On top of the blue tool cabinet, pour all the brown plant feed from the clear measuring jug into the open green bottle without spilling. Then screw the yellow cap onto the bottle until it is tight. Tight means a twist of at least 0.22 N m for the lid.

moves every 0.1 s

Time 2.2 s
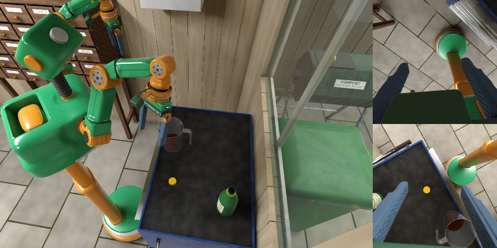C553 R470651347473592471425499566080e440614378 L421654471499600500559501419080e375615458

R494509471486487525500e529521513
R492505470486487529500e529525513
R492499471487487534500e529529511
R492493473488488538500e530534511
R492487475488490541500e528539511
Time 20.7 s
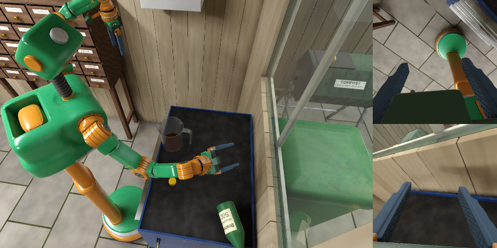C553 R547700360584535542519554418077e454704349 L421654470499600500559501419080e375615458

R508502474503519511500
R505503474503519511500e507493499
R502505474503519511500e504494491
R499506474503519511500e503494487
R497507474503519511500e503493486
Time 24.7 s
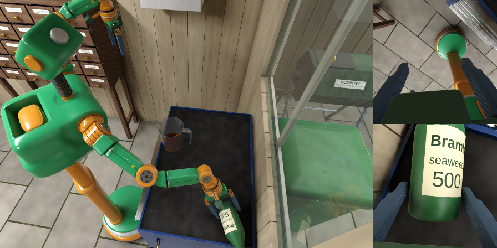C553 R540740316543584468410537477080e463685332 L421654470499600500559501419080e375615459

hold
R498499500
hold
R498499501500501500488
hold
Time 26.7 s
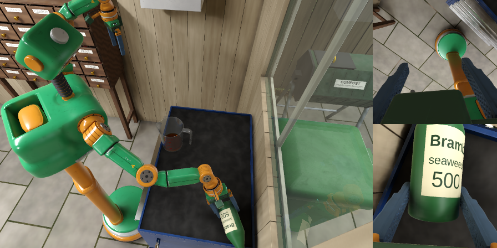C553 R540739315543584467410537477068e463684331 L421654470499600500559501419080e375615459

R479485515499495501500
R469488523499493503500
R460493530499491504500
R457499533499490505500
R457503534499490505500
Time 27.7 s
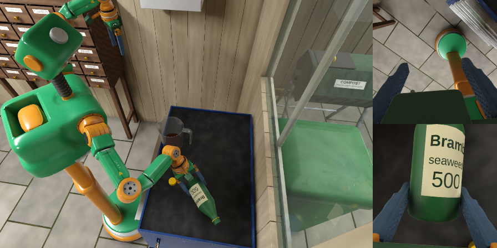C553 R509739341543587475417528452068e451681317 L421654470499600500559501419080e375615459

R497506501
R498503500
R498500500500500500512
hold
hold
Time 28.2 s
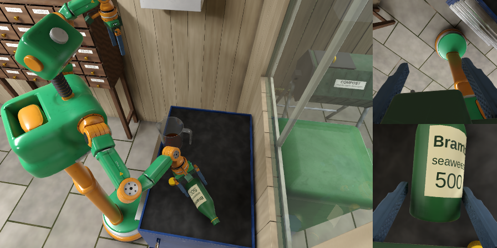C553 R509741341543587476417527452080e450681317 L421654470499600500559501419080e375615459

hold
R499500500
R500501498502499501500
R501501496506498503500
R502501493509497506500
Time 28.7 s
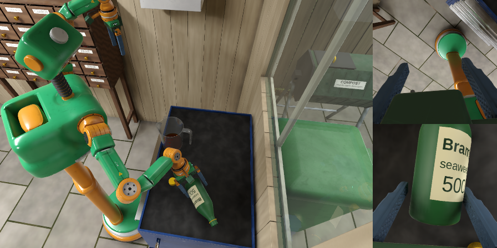C553 R509741340541589480417527452080e450680316 L421654471499600500559501419080e375615459

R504502491511496508500
R505502490512496508500
R505501490513497507500
R505501491512496507500
R505501492512496508500
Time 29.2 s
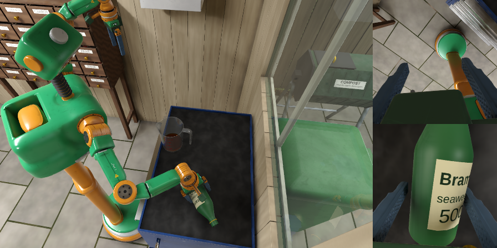C553 R513742335526596504416525452080e449680315 L421654470499600500559501419080e375615459

R505501491512496508500
R505500491512496507500
R504500492509497505500
R502499495506498503500
R500499498
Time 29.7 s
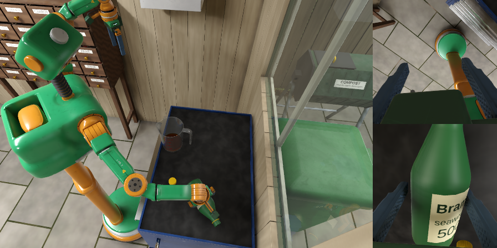C553 R515743331513596523416524451080e457679321 L421654470499600500559501419080e375615459

R498499499500500501500
hold
hold
R498500500500500499485
hold
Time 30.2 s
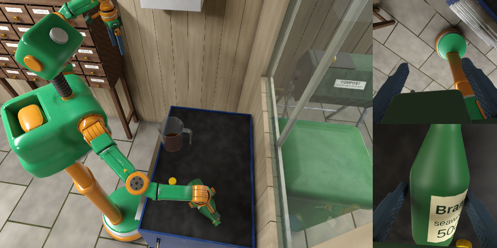C553 R516743330512596525416523451071e457679322 L421654471499600500559501419080e375615459

hold
hold
R498498501499500500494
R498494501
R499489500
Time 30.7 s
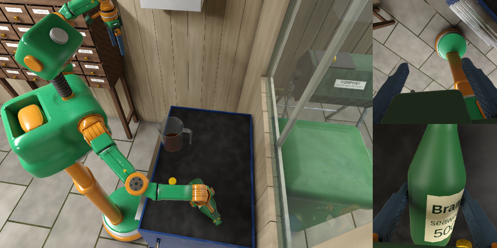C553 R516742330512596524416523451069e457678321 L421654470499600500559501419080e375615459

R501483499500499498500
R503478499499497495500
R508477499497493491500
R514478498496491487500
R518480499496490484500
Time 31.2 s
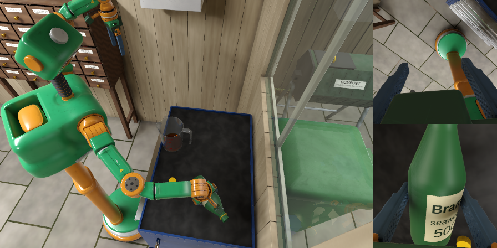C553 R521731330523595522424531442069e456673318 L421654470499600500559501419080e375615459

R519482500495489484500
R519484500494488483500
R518485502495488483500
R517486503495489483500
R517487504495489483500
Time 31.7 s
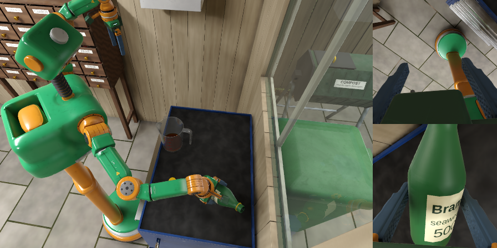C553 R532723330546586521451544425069e453675316 L421654470499600500559501419080e375615459

R516488506495489483500
R514489508495489483500
R513490509495489483500
R512492510495488483500
R510493511495489483500
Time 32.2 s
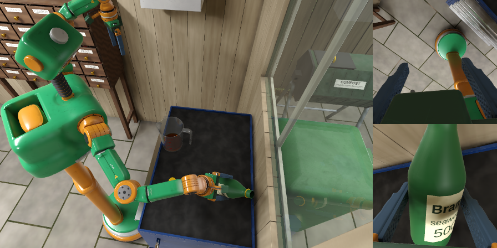C553 R540718335566570526484547413069e450681316 L421654470499600500559501419080e375615459

R509494512495489483500
R507495514495488483500
R505496515495488483500
R503498516495489483500
R501499516495489483500
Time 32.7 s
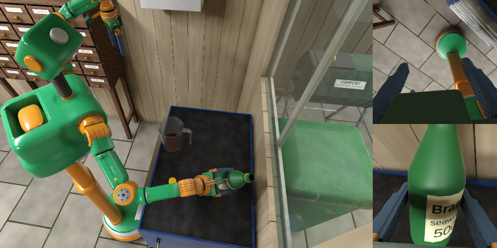C553 R545716343579550536518537409069e446689318 L421654470499600500559501419080e375615459

R498501517495488484500
R497502518494488484500
R495503519494489483500
R493504519495488483500
R491506519495488483500
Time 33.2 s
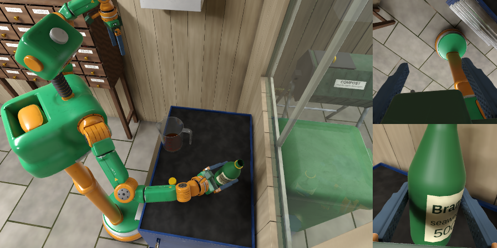C553 R544718352582529550546519413069e443699326 L421654470499600500559501419080e375615459

R489507519494489484500
R489509517495490486500
R491510513496492489500
R495509507497496494500
R497507503498498498500
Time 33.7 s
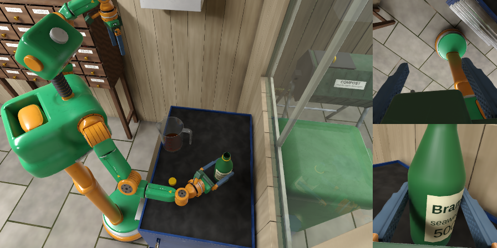C553 R540723360578515561561501421069e443705335 L421654471499600500559501419080e375615459

R498503501
R498501501
hold
hold
R498500500
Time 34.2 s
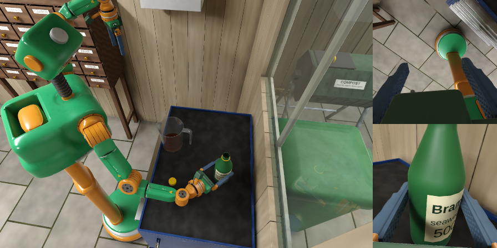C553 R540724360578515561562500422069e444706335 L421654470499600500559501419080e375615459

R498502500
R498503500500500501500
R498504500
R498504500499500500500
R499503500
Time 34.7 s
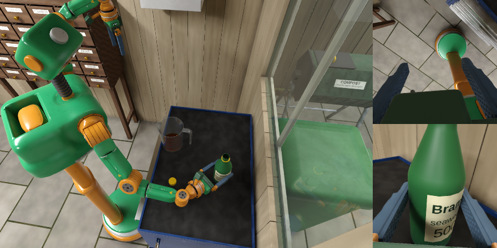C553 R539726360577516561562500422069e444706335 L421654470499600500559501419080e375615459

R499503500
R498503500
R498503500
R498503500
R499499500
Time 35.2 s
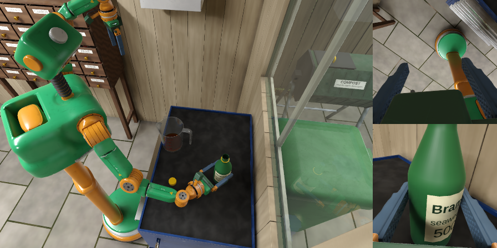C553 R539727360578516561562499422069e445705336 L420654471499600500559501419080e375615459

R499499500
hold
hold
hold
hold
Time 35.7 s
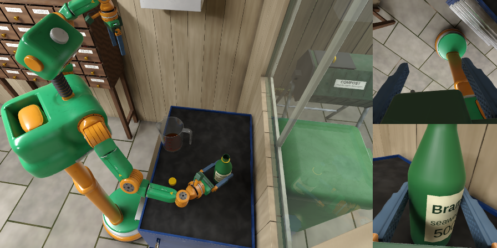C553 R540728360577516561562500422069e445706336 L421654470499600500559501419080e375615459

R498499501500500500511
hold
R499499500
hold
R497499499
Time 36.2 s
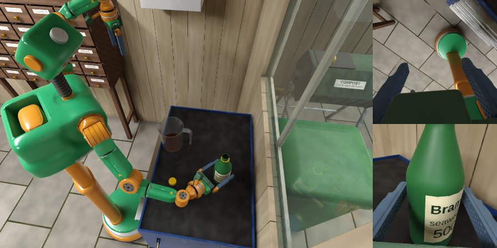C553 R539727360577516561562500422080e445705336 L421654470499600500559501419080e375615459

R493498496
R487496492
R480495486
R474494482
R472494480
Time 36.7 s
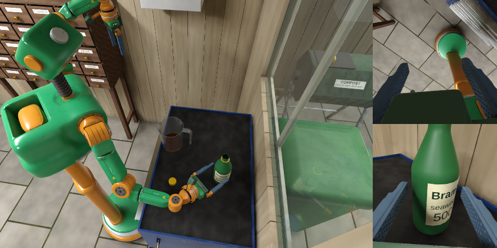C553 R532726354577517561562500421080e436706331 L421654470499600500559501419080e375615459

R472494483501499499500
R472494492501496499500
R474494503500492500500
R476495516500488500500
R477496526501485500460
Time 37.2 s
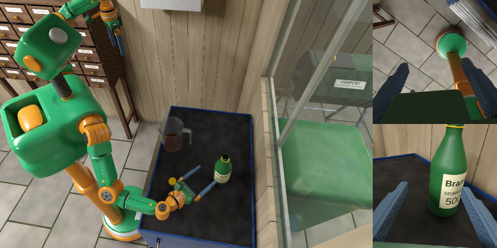C553 R518723352571516569570500428080e427706326 L421654470499600500559501419080e376615459

R477497531502484500460
R478498532502483500462
R479500532501482500500
R480501532501482500500
R481503532501482500500
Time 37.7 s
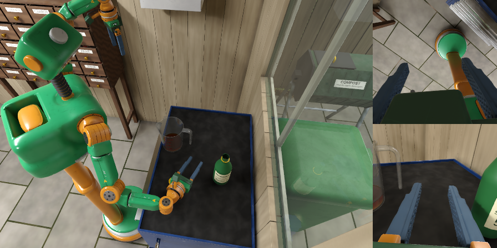C553 R507723369546515587588502453040e430705326 L421654470499600500559501419080e376615459

R482504531501482500500
R484505529501483500500
R487505525501486500500
R490503517500490500500
R493502510500493500500
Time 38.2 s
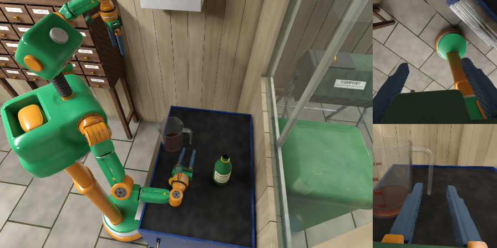C553 R500726383521514597598503479036e438705330 L421654471499600500559501419080e375615459

hold
R498499501
hold
hold
hold
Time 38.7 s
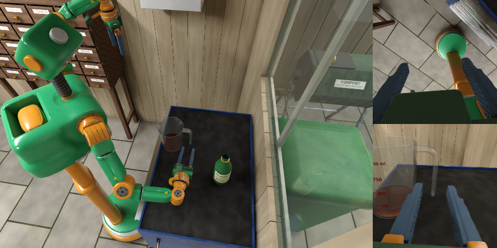C553 R499726384518514597598503482036e439705330 L421654470499600500559501419080e375615459

hold
R499501501
hold
hold
hold
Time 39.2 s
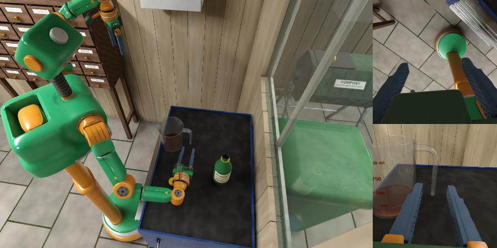C553 R499726384518514597598504481036e439705330 L421654470499600500559501419080e375615459

R499500506
R501501514
R503502523499500500500
R504503529
R503503529499500500500
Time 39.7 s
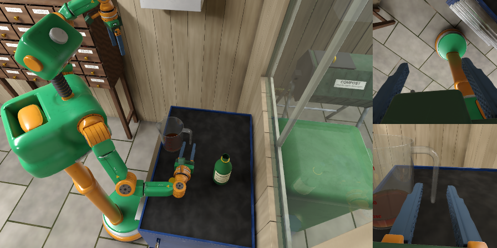C553 R500727391518514597598503482036e440707334 L421654470499600500559501419080e375615459

R503503526
R502503521
R502503517
R501502512
R500501508
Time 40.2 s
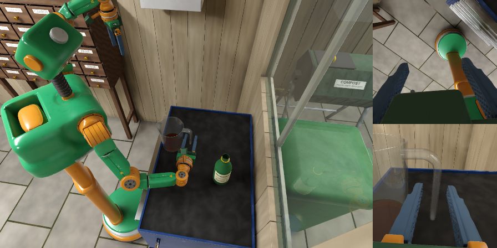C553 R503729404518515597598503482036e442708340 L421654471499600500559501419080e375615459

hold
R499500501
R499499500499500500464
hold
hold
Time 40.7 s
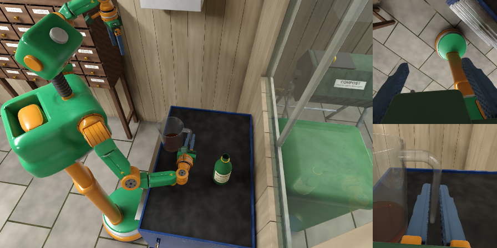C553 R503729405518516597598503482009e443708340 L421654471499600500559501419080e375615459

R498500500
hold
hold
R498497500
R498493500
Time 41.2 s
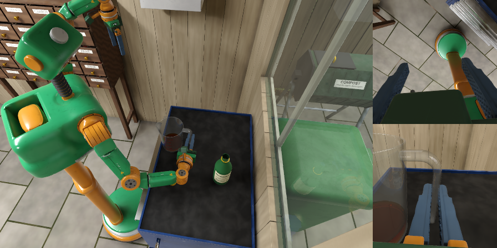C553 R503729405518516597598503481009e442708340 L421654471499600500559501419080e375615459

R498486500e498500499
R498482500
R498484500
R498489500
R499494500
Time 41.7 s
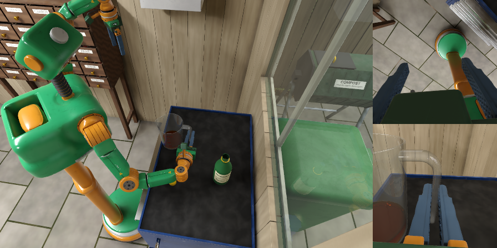C553 R503722405518516597598503481009e442708338 L421654470499600500559501419080e375615459

hold
hold
R498499500501500501500
hold
R498498500
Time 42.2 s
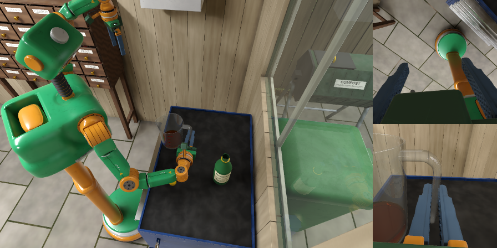C553 R503722405518515597598503481009e442708338 L421654471499600500559501419080e375615459

R499494498500501501500
R500488496500502501500
R501479492500503501500
R502470489500505501500
R503462485501506501500
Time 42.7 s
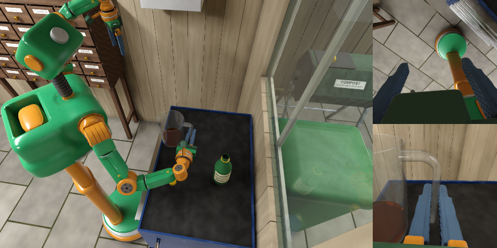C553 R504715402522516596597503477009e440706333 L421654471499600500559501419080e375615459

R505455482501507500500
R506452481501508500500
R507452480501508500500
R509454478501509500500
R511455476500510499500e506486489
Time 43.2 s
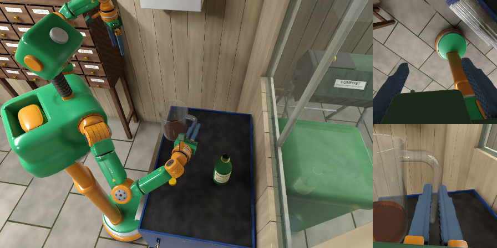C553 R508691392535517592593504464009e441698323 L421654470499600500559501419080e375615459

R513456474499510496500
R514458472498511494500
R516461469497512493500
R518463466495512492500
R520467464494512491500
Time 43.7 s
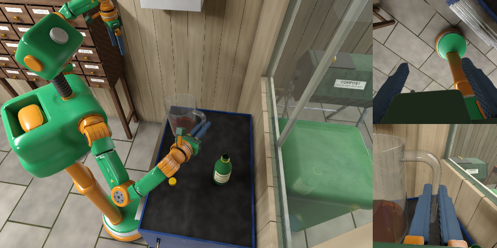C553 R518666375556517581583490445009e446688318 L421654470499600500559501419080e375615459

R522471462494513491500
R523476460494514491500
R523482459493514491500
R523488457492514491500
R523493456491514492500
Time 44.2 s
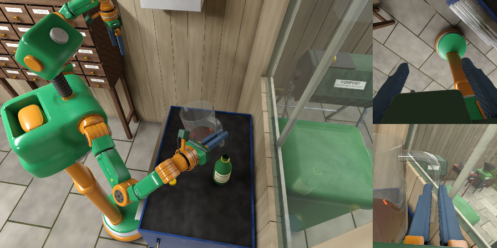C553 R531654353576516563564467431009e449681316 L421654470499600500559501419080e375615459

R523500456491514493500
R523506456491514493500
R523512456490514494500
R523518456490514495500
R522523457490513495500
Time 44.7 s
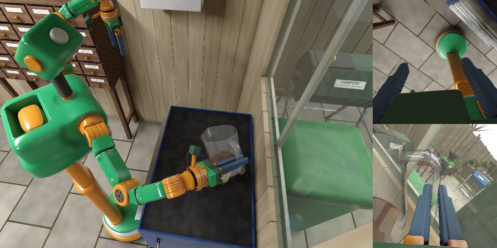C553 R545658330591515540541446426009e450680316 L421654470499600500559501419080e375615459

R520526460490512496500
R516526468491511497500
R511524478492509497500
R505519488493507498500
R501513497494504499500
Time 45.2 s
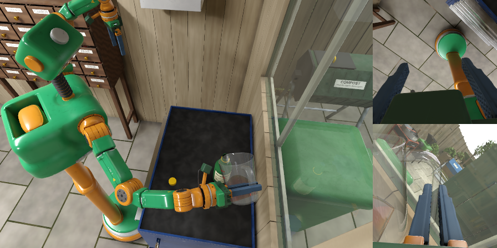C553 R554670316597512521523431431009e450683317 L421654470499600500559501419080e375615459

R498508503496502500500
R496503505498500500500
hold
R497499501500500499500
hold
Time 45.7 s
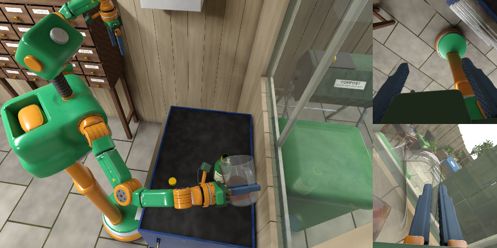C553 R554672317597512519522428434009e449685317 L421654470499600500559501419080e375615459

R497499501
hold
hold
hold
hold
